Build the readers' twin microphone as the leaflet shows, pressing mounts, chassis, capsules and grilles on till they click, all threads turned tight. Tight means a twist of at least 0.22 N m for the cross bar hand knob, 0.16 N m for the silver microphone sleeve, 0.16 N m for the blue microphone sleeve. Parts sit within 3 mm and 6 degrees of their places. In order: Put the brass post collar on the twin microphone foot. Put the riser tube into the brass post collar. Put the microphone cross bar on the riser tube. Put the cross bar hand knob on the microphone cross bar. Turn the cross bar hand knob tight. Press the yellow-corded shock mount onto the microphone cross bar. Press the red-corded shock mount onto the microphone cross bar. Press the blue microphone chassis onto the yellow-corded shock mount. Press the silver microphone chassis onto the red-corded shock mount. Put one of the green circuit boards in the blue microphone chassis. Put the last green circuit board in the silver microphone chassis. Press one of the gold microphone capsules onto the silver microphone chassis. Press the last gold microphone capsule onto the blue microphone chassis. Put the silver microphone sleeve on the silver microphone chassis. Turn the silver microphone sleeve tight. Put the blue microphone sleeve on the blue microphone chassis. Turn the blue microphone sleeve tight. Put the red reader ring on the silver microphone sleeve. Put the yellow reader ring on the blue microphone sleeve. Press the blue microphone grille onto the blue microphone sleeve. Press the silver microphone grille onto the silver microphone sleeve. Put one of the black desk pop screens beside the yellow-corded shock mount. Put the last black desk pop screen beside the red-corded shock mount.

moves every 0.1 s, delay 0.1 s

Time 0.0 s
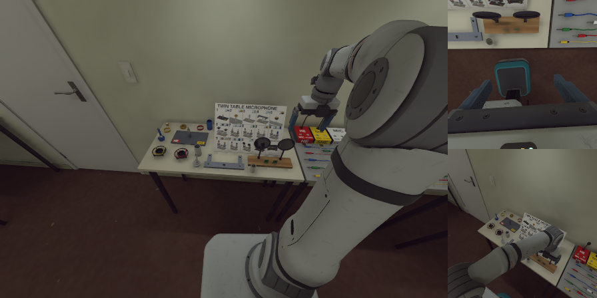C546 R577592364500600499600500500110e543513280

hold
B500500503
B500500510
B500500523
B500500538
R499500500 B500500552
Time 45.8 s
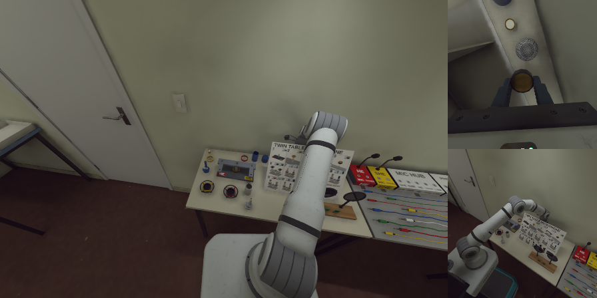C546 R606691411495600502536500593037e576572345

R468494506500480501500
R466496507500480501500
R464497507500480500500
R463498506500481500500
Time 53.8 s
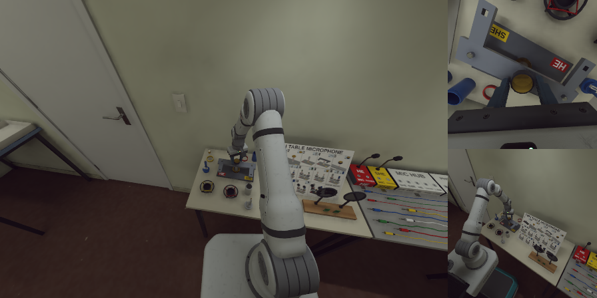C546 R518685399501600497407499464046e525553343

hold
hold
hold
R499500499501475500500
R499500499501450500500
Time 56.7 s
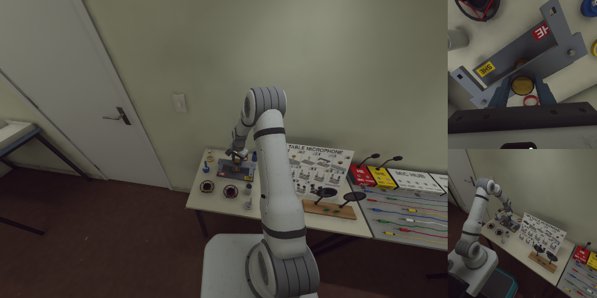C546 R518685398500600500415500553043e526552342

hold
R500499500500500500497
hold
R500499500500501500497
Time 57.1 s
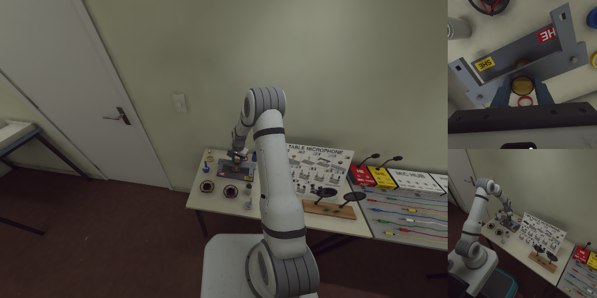C546 R518685398500600500414500550039e526552342

hold
hold
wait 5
R500498500500525500500
R500498500501550501500
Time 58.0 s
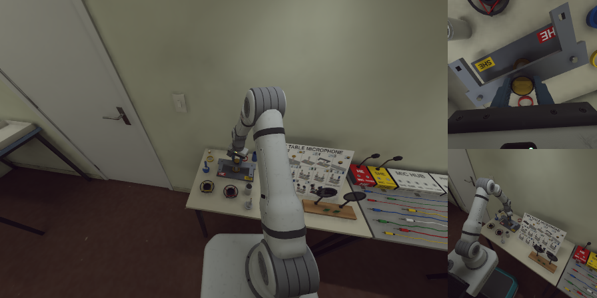C546 R518685398500600500415500553039e525552342

R500498500501562501500
R500499499500563501500
R500499499500564500500
R500499499500564500500
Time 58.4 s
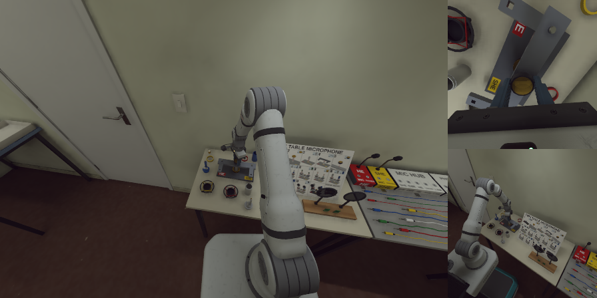C546 R518685398500600500485500599039e525552342

R500499499500564501500
R500499499500564501500
R500499499500564501500
R500499499500564501500
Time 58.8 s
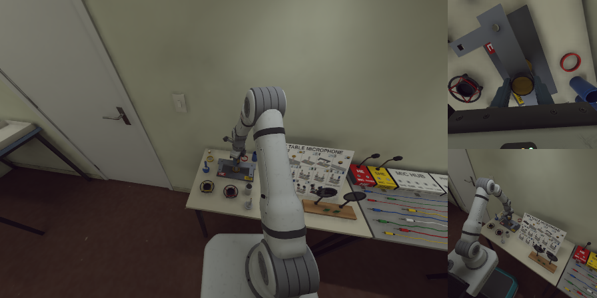C546 R518685398500600500568500573039e525552342

R500499499500564501500
R500499499500564501500
R500499499500564501500
R500499499500563501500
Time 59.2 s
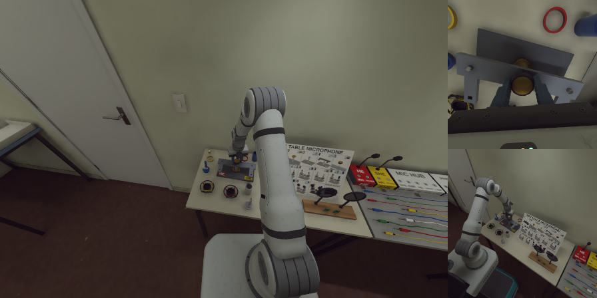C546 R518685398501600500600499493039e525552342

R500499499500563501500
R500499499500564501500
R500499499500564501500
R500499499500564501500
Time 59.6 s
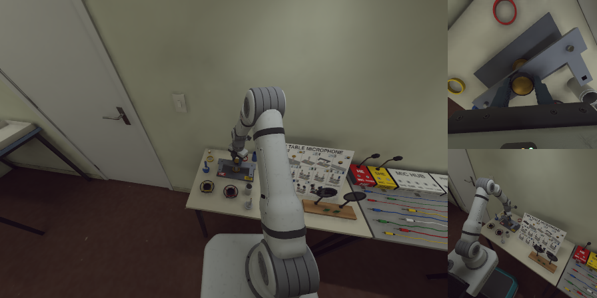C546 R518685398501600500557499418039e525552342

R500499500501564501500
R500499500501564501500
R500499500501564501500
R500499500501564501500
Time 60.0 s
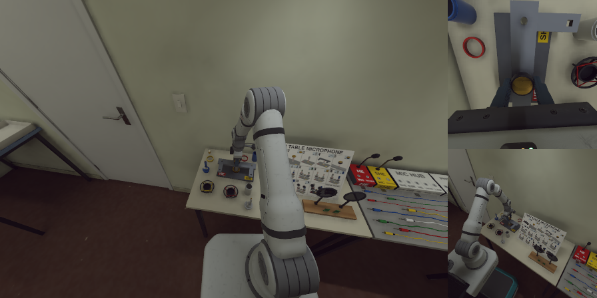C546 R518685398500600499471500404039e526552342

R500499500501564501500
R500499500500559501507
R500499499500539500500
hold
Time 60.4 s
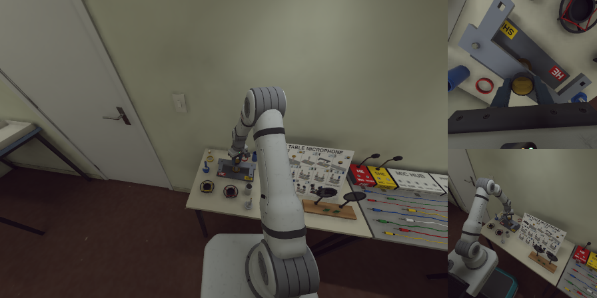C546 R518685398500600500409500458045e526552342

hold
hold
hold
hold
R500500500500475500500
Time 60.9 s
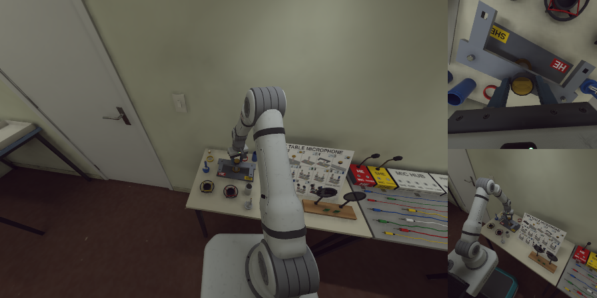C546 R518685398500600500407500464046e526552342

R500500500500450500500
R500500500500438500500
R500499500500437500500
R500499500500436500500
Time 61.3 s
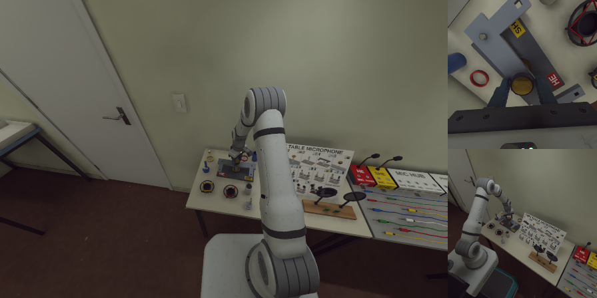C546 R518685398500600500448500414046e526552342

R500499500500436499500
R500500500500436499500
R500500500500436500500
R501500500500437500500
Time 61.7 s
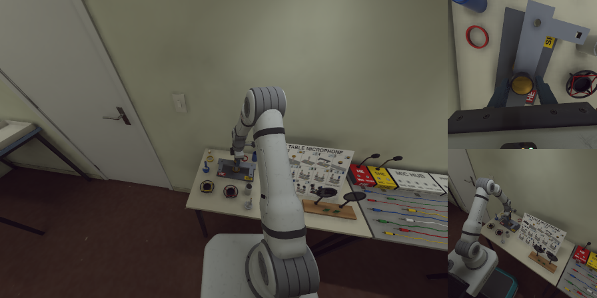C546 R518685398500600500535500406046e526552342

R501500500500437500500
R500500499500436499500
R499500500500436499500
R500499500500436500500
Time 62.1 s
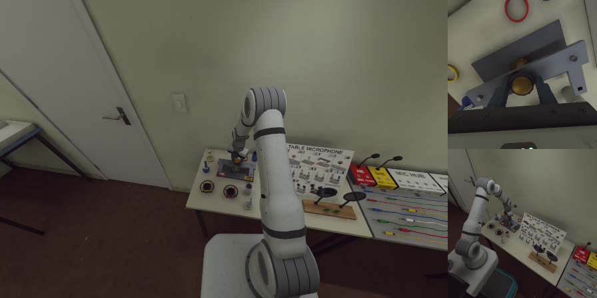C546 R518685398500600500595500469046e525552342

R500499500500437500500
R500500500500437499500
R500500500500436499500
R500500500500436499500
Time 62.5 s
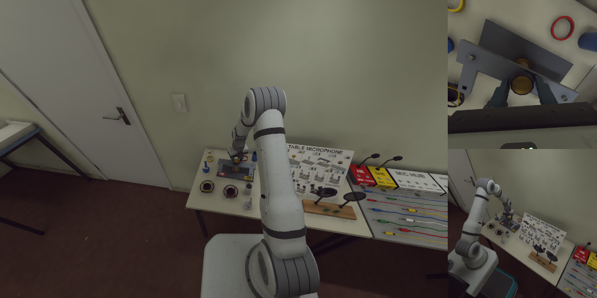C546 R518685398500600500584500555046e525552342

R501499500500436500500
R500500499500436500500
R500500500500437500500
R500500500500437499500
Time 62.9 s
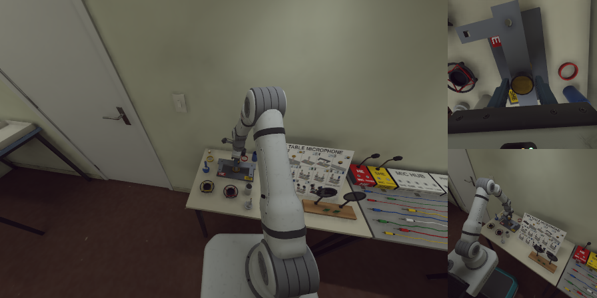C546 R518685398500600500509500600046e526552342

R500499500500436499500
R500499499500436500500
R500500500500440500497
R500500500500461500500
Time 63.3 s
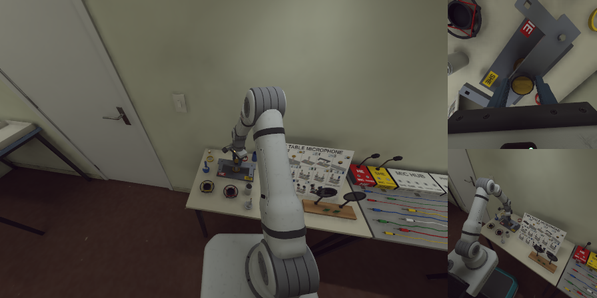C546 R518685398500600500428500570046e526552342

hold
R500500500500498500497
hold
R500500500500500500497
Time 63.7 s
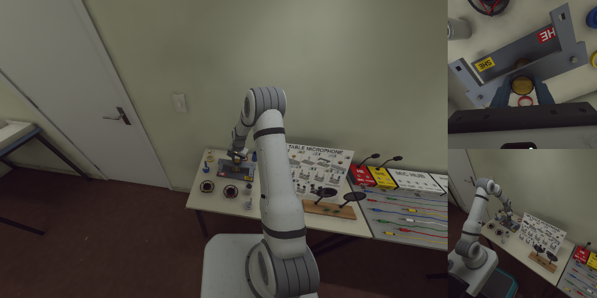C546 R518685398500600500414500551040e526552342

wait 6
R500500499
hold
hold
R500500499500525500500
R500500499500550500500
R500500499500563501500
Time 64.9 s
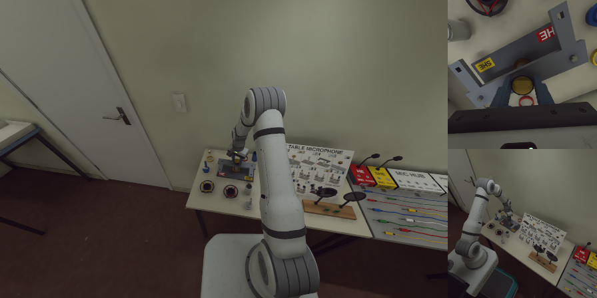C546 R518685398500600500427500568039e525552342

R500500499500564501500
R500500499500564500500
R500500499500564500500
R500500499500564501500
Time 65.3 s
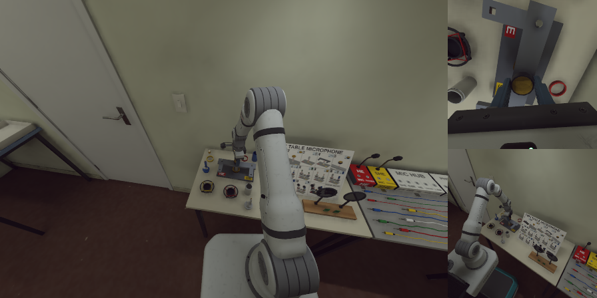C546 R518685398500600500507500600039e525552342

R500500499500564501500
R500500499500563500500
R500500499500563500500
R500500499500564501500
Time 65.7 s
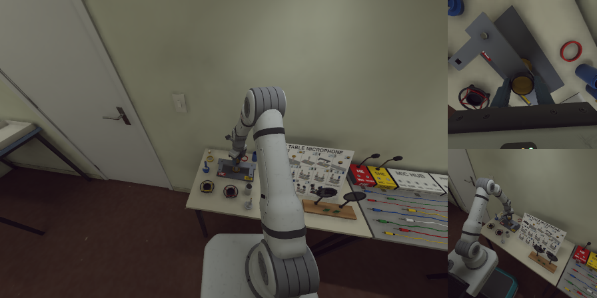C546 R518685398500600500582500557039e525552342

R500500499500564501500
R500500499500564501500
R500500499500564501500
R500500499500564501500
